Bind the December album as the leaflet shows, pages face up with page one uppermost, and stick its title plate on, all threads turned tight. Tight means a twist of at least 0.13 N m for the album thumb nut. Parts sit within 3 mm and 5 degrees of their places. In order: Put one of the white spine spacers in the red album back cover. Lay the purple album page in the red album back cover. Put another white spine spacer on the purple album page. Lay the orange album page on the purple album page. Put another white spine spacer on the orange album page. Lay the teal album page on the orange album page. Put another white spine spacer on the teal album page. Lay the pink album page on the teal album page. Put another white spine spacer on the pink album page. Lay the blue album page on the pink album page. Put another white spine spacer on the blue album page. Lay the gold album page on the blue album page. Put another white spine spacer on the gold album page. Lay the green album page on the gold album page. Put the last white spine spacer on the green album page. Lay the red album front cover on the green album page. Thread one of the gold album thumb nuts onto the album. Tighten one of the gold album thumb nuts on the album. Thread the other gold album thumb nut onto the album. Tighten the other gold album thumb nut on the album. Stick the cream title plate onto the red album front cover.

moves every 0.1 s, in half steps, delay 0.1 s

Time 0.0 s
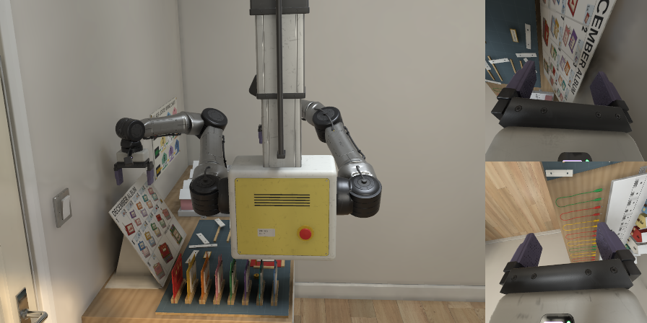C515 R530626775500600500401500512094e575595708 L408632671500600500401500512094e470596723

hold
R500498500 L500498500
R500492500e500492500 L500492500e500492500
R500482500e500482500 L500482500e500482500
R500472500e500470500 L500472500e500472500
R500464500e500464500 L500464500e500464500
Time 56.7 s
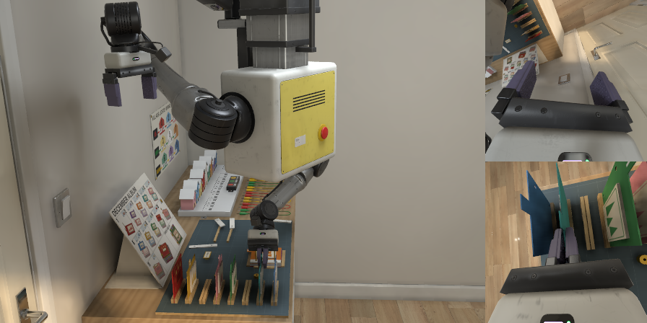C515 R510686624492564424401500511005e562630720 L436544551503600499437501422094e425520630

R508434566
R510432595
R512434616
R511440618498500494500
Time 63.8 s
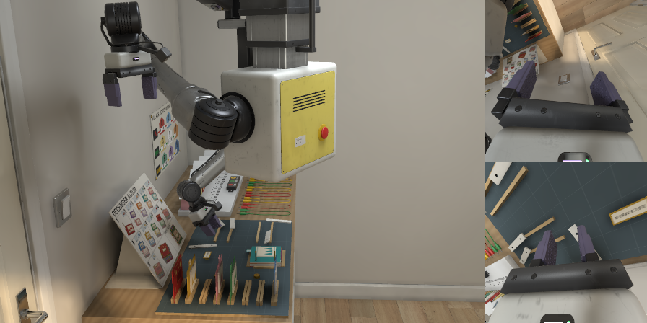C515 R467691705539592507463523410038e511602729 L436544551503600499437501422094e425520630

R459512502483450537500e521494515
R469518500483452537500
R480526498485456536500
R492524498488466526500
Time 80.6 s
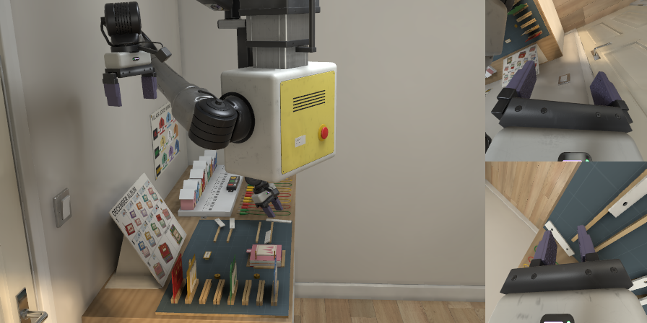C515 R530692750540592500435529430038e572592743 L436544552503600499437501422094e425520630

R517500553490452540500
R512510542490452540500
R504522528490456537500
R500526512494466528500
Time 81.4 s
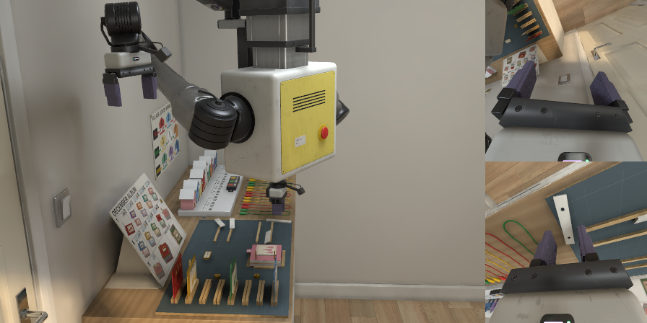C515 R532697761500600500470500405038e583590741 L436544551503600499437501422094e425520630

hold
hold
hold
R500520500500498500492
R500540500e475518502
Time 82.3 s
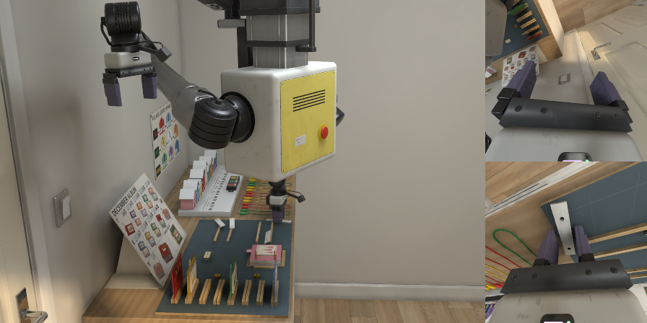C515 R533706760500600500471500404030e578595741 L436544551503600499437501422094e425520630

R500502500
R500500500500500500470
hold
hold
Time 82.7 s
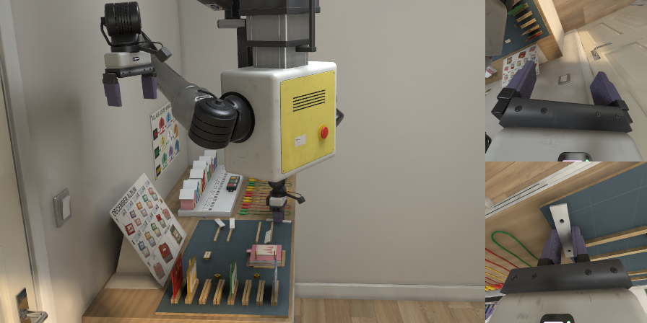C515 R533706761500600500471500404020e578595741 L436544552503600499437501422094e425520630

hold
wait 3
R494482468500498500500
R487464430500496500500
R480462394500494500500
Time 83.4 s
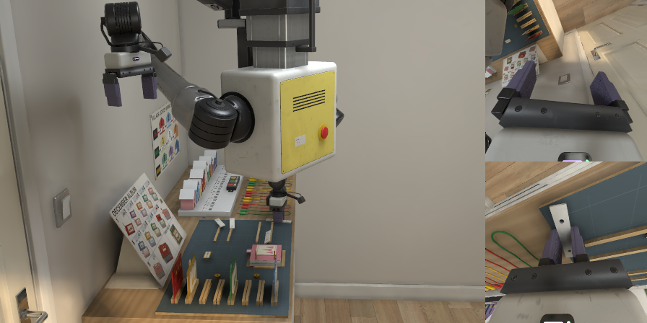C515 R532704757501600501471502404019e580593741 L436544552503600499437501422094e425520630

R468470367497492502500
R475476362498492501500
R476478361500492500500
R474478361500492500500e483524496
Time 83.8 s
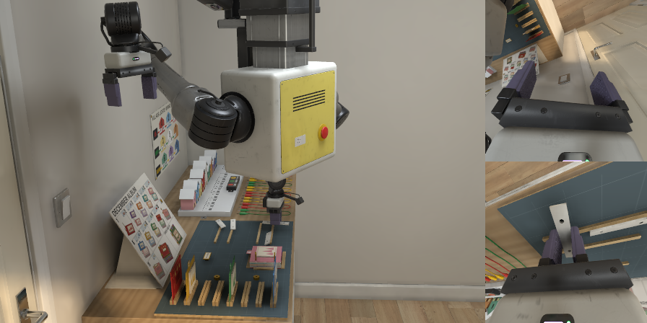C515 R527698731500600500476500403019e583593740 L436544552503600499437501422094e425520630

R471478360499494498500e472532497
R472476362498494501500e465540494
R474478361498492501500
R476478361500492500500
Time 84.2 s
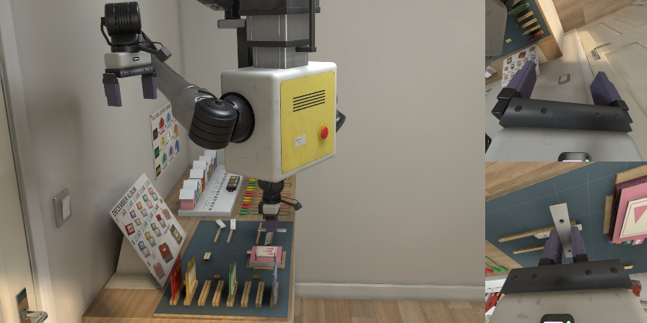C515 R521693702500600500481500402019e576601738 L436544552503600499437501422094e425520630

R475478362499492498500
R475484367499492498500e432574467
R478492375500492500500e429574462
R481502403
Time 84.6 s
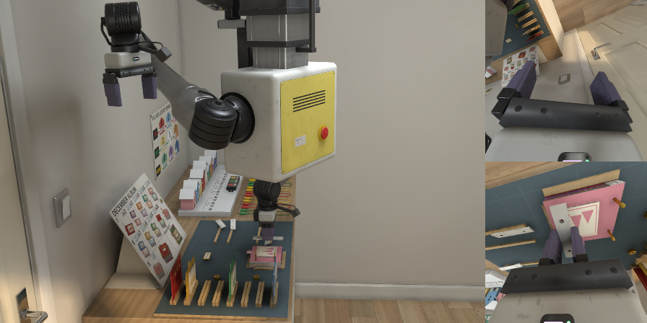C515 R516689674501600500487500401019e563616732 L436544552503600499437501422094e425520630

R488508436498496501500
R495508470
hold
hold
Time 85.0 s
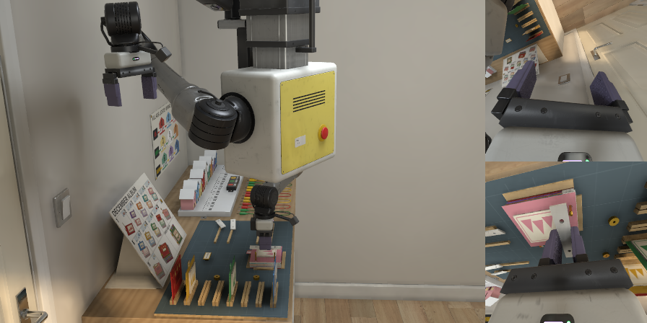C515 R514690662500600500489500401019e558622728 L436544552503600499437501422094e425520630

hold
hold
R498504501500502500500
R498506501
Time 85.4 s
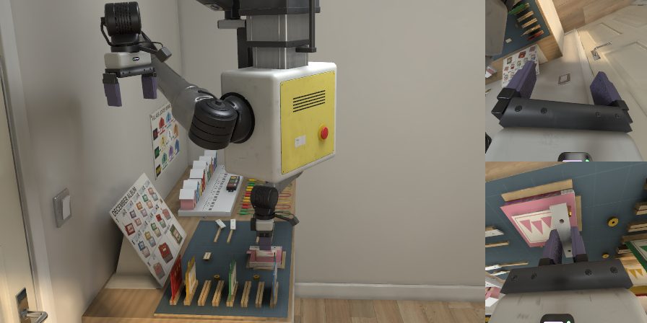C515 R514691663500600500489500401019e559622728 L436544552503600499437501422094e425520630

R498508501
R500510500
R500510500
R500514500
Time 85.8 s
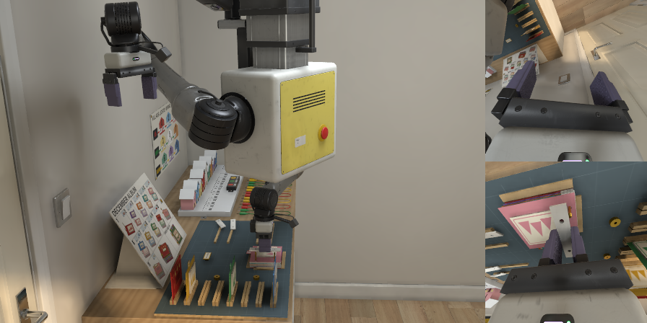C515 R514693663500600500488500401019e559623727 L436544552503600499437501422094e425520630

R500532500
R500554500
R500546500502500499500
R500518500
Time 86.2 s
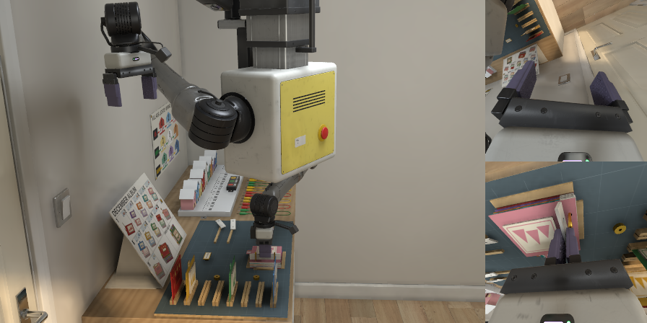C515 R514699662500600499488499401004e559625725 L436544551503600499437501422094e425520630

hold
R501510502
R500506504
R501488513
R497468525e502474522
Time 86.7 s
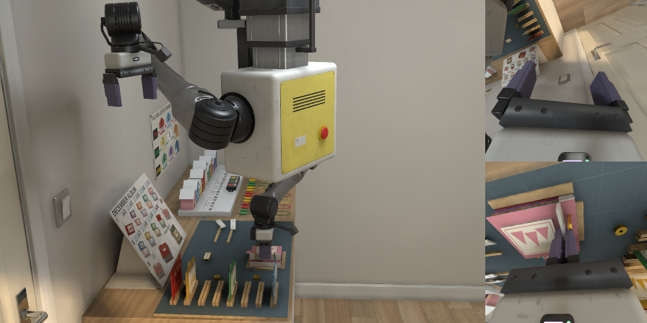C515 R514699663500600499488499401003e559624726 L436544551503600499437501422094e425520630

R471464547500502500500e490464530
R440478566e476462529
R414492573e460470523
R403500571e449478516
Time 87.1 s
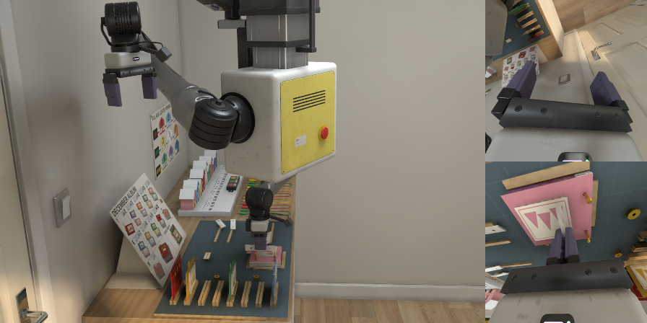C515 R506693673500600500487500401003e555617732 L436544552503600499437501422094e425520630

R400506563e443486507
R409516558e446492501
R435536539
R461552520
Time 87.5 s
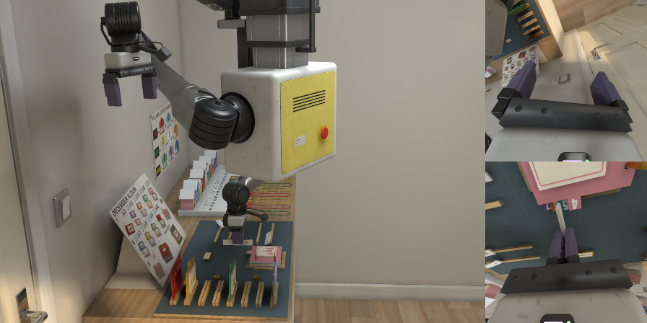C515 R487696686501600500487500401003e544616732 L436544552503600499437501422094e425520630

R486548504
R496530500
R500516500
R500510500501500502527
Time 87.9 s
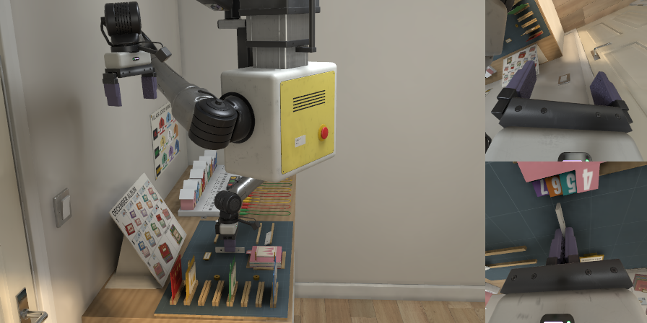C515 R484704688500600500487500401003e542619729 L436544552503600499437501422094e425520630

hold
hold
hold
hold
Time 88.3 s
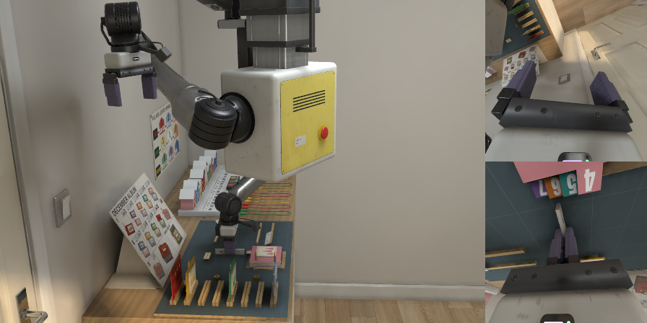C515 R483705688500600500487500401006e542619729 L436544552503600499437501422094e425520630

hold
hold
hold
hold
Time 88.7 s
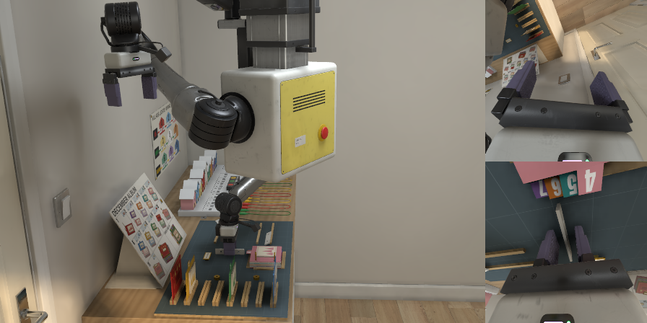C515 R484705688500600500487500401030e542619729 L436544552503600499437501422094e425520630

R500492500
R501486497
R498486489
R498494478
R496500474
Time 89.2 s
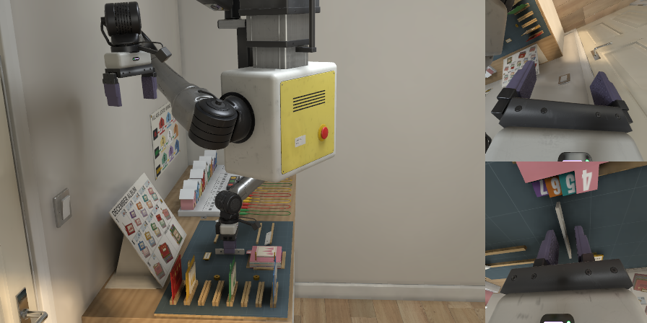C515 R483703686500600500487500401030e542619729 L436544552503600499437501422094e425520630

R497502481
R499500491
hold
hold
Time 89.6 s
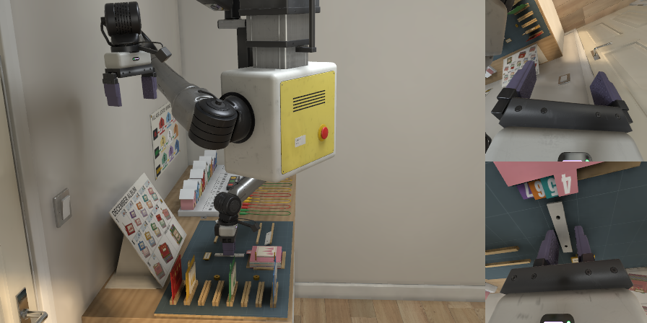C515 R483703683500600500487500401030e541621728 L436544552503600499437501422094e425520630

hold
R500512507
R499524513
R499522510
hold
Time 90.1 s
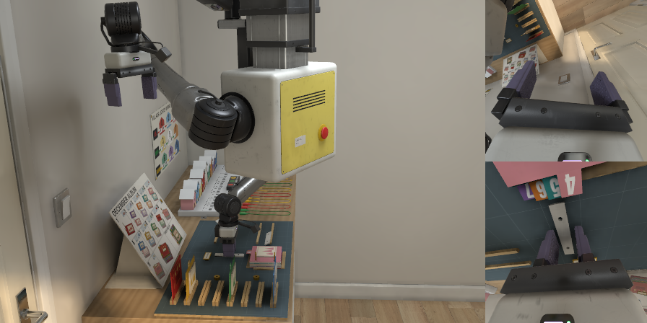C515 R483706684500600500487500401030e541621727 L436544552503600499437501422094e425520630

R500502500
R500500500499500498470
hold
hold
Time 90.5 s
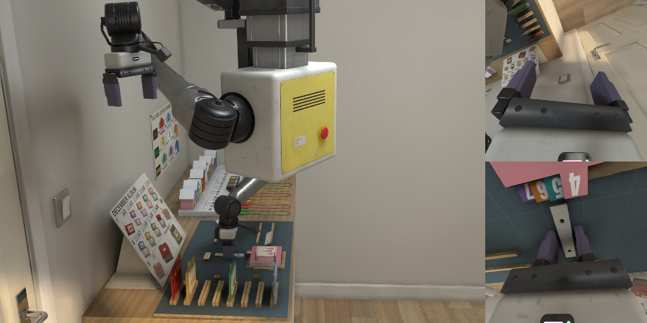C515 R483706684500600500487500401030e541621727 L436544552503600499437501422094e425520630

hold
hold
hold
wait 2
R507464496e502482515
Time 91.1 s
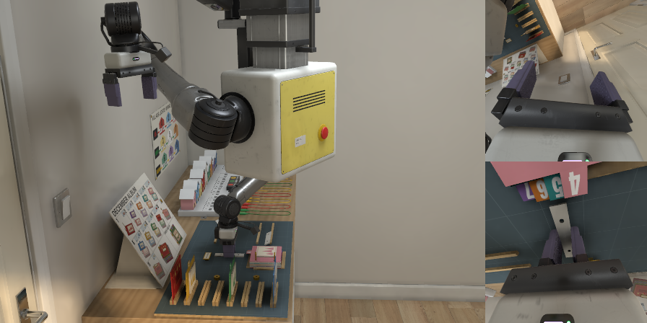C515 R483706685500600500487500401019e541621727 L436544552503600499437501422094e425520630

R516428488
R535412473
R560422453
R582450434
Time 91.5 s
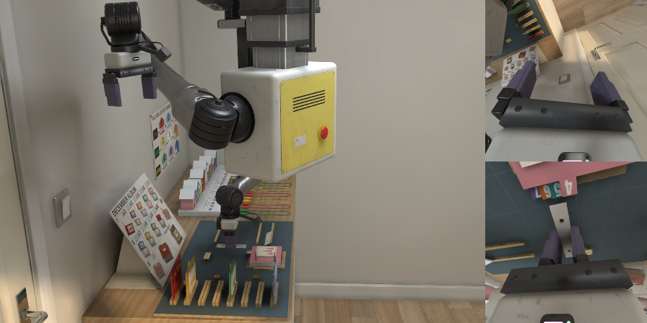C515 R488693681500600500487500401019e546616732 L436544552503600499437501422094e425520630

R593478427502500499500e540516492
R596500423e538528481
R587508431500498500500e536530478
R565512449e530526481
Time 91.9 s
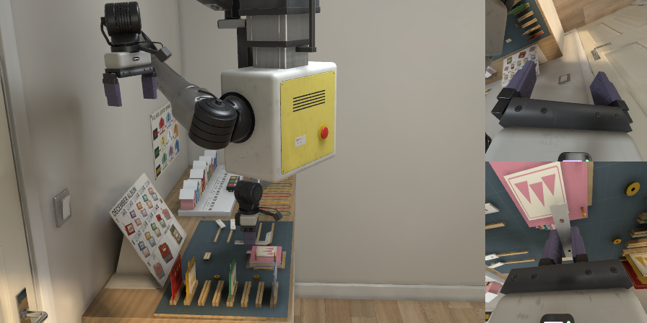C515 R506689666500600500488500401019e554621729 L436544552503600499437501422094e425520630

R542512469500500500500e519516486
R519506486
hold
hold
